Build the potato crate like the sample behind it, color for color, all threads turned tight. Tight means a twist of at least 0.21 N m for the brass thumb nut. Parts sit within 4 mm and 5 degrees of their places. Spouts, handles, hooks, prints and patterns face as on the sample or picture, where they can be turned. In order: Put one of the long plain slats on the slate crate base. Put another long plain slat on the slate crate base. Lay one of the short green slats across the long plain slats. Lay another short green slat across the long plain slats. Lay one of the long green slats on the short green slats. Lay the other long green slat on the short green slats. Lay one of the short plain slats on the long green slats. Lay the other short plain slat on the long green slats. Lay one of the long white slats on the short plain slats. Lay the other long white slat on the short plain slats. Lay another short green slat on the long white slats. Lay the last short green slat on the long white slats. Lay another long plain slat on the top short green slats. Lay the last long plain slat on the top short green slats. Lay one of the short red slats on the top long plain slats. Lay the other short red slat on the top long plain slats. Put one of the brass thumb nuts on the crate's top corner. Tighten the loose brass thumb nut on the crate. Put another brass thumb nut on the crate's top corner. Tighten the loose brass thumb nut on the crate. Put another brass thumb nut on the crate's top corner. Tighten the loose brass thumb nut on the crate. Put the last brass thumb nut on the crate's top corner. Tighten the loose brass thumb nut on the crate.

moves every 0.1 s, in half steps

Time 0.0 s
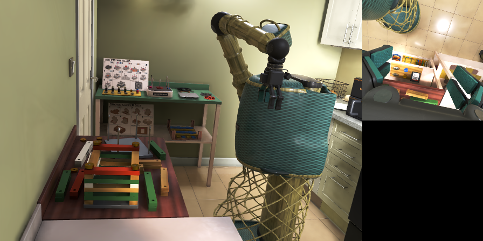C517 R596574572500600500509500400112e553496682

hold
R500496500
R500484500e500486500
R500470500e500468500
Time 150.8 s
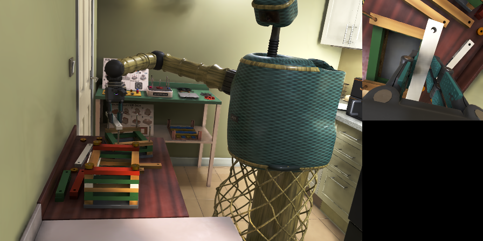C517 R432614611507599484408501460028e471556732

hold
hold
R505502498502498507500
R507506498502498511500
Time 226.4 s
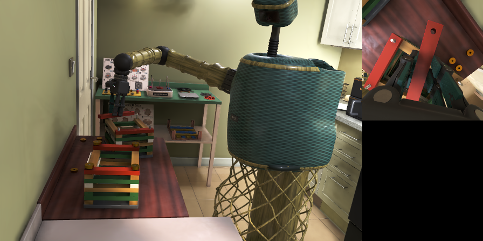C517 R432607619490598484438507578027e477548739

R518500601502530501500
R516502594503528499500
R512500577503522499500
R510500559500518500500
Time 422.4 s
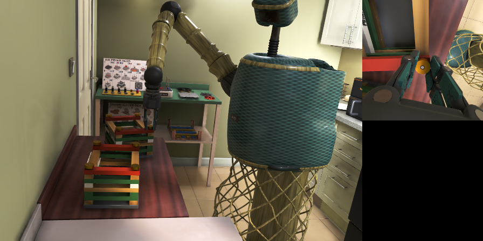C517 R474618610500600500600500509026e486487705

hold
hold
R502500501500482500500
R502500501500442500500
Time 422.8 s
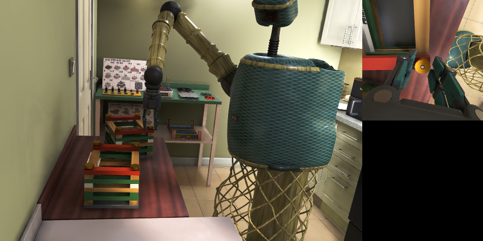C517 R474618610500600500599500514037e486488705

R500500500500410500500
R500500500500398500500
R500498500500394500500
R501500498500394500500
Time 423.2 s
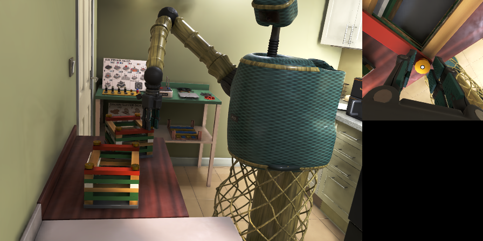C517 R474617610500600500564500577037e483495711

R501500498500396500500
R500500500500396500500
R500500500500396500500
R500500500500396500500e487534519
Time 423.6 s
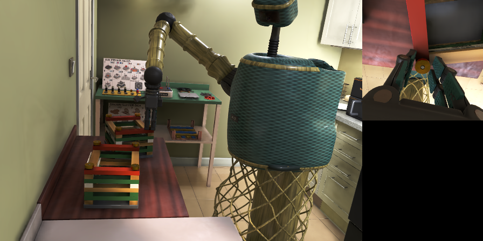C517 R474618610500600500489500599037e480502715

R501500498500396500500
R500500500500396500500
R500500500500396500500
R503500499500394500500
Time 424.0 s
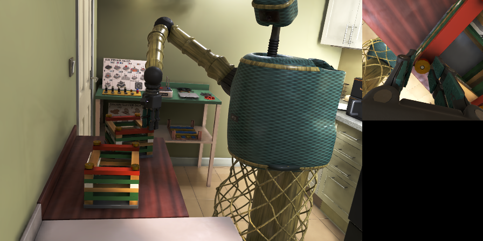C517 R474618610500600500421500562037e478508718

R503500499500396500500
R500500500500398500500e493528514
R500500500500400500500
R500500500500402500500
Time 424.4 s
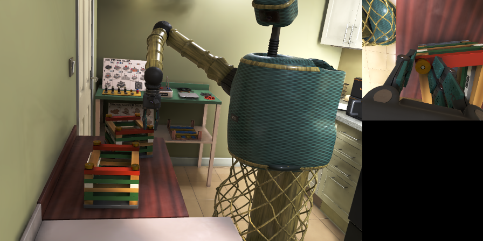C517 R474618610500600500401500489037e476514721

R501498498500400500500
R501500498500400500500
R501500498500400500500
R500500500500400500500e495522509
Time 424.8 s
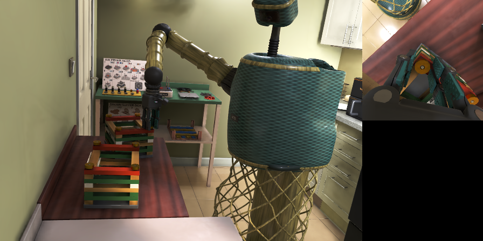C517 R474618610500600500436500423037e475517722

R500500500500402500500
R500500500500400500500
R501500498500404500500
R501500498500434500500
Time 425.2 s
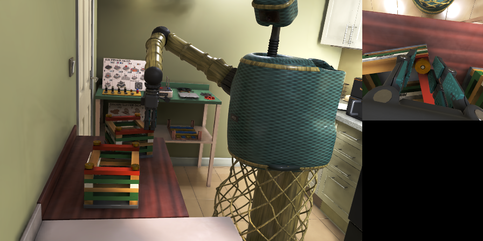C517 R474618610500600500505500400037e474521724

R500500500500474500500
hold
R503498499500500500464
hold
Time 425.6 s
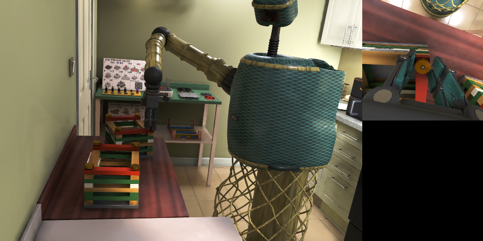C517 R474618610500600500517500401036e474522724

hold
R500500500
R500500500500504500500
R500500500500534500500
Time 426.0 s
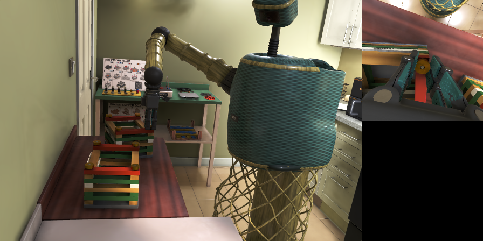C517 R474617610500600500516500401027e474521724

R500500500500574500500e503492499
R500500500500596500500
R500500500500600500500
R500500500500600500500
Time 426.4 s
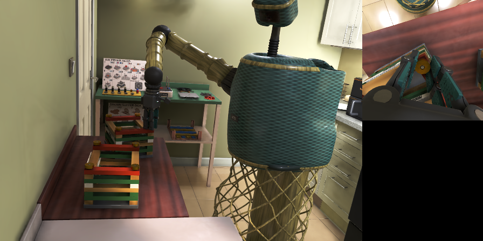C517 R474618610500600500453500412027e475519723

R500500500500600500500e504488495
R500500500500600500500
R500500500500600500500
R500500500500600500500
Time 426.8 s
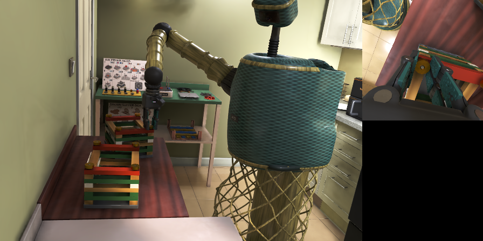C517 R474618610500600500405500469027e476515721

R500500500500598500500
R502500501500600500500e505484493
R502500501500600500500
R502500501500600500500
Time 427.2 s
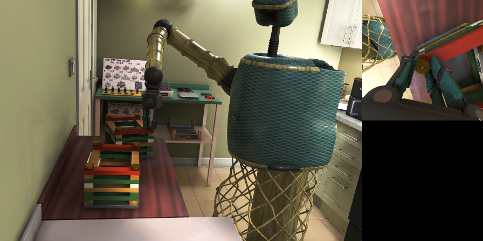C517 R474618610500600500409500542027e477511719

R502500501500600500500
R501500498500600500500
R501500498500600500500
R501500498500592500500e506480489
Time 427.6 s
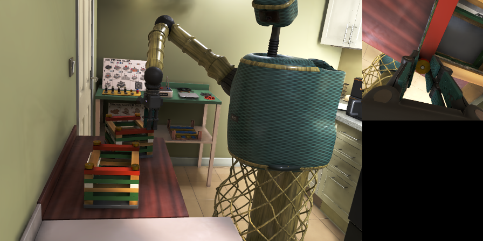C517 R474618610500600500463500593025e479505716

R501500498500582500500
R501500498500568500500
R501500498500556500500
R501500498500536500500
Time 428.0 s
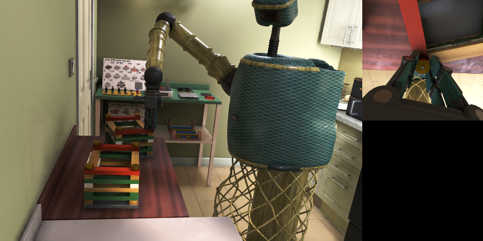C517 R474618610500600500514500599025e480501714

R501500498500516500500
hold
hold
R501500498500532500500
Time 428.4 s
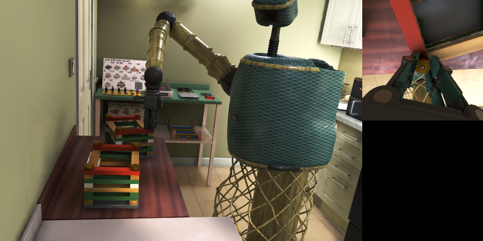C517 R474618610500600500520500598025e480500714

R501500498500558500500
R501500498500544500500
hold
hold
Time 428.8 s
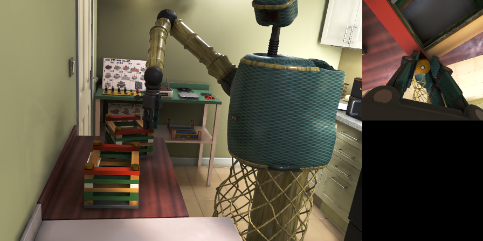C517 R474618610500600500546500589025e482498712

hold
R501500498500502500517
hold
hold
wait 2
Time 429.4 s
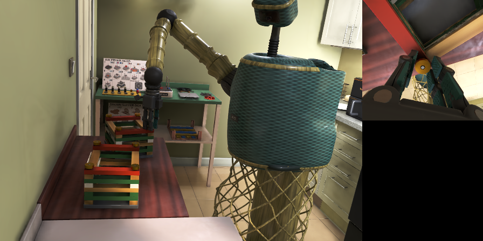C517 R474618610500600500546500589040e481498712

hold
R502492501
R502478501
R502458501
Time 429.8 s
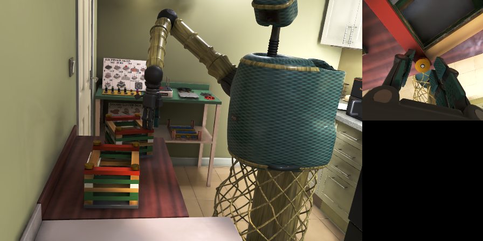C517 R474616610500600500547500588042e483497713

R503436499e524488528
R513418500500500500538
R527410502
R540414502
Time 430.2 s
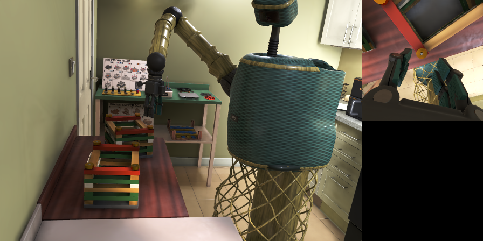C517 R477599610500600500547500588065e490492719

R544430503
R539450504
R528470504
R517480500
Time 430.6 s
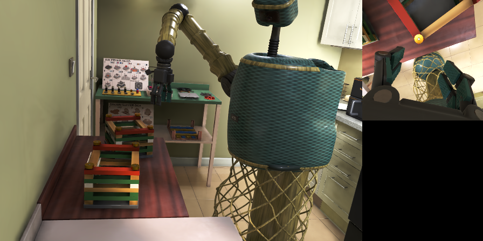C517 R485587611499600500547500588080e497488723

R511486500
R506492500
R503498499
hold
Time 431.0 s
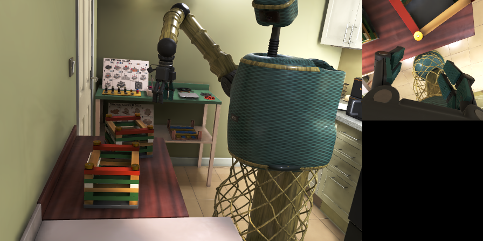C517 R486585611500600500547500588080e498487724

hold
hold
hold
hold
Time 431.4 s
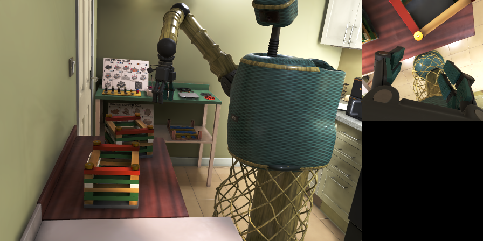C517 R486585611500600500547500588080e498487724

hold
hold
hold
hold
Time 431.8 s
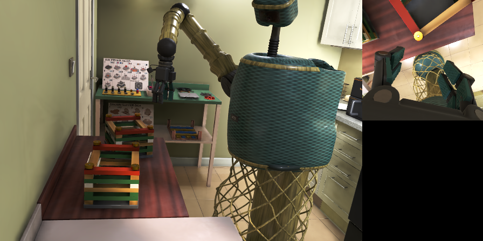C517 R486585611500600500547500588080e498487724

done
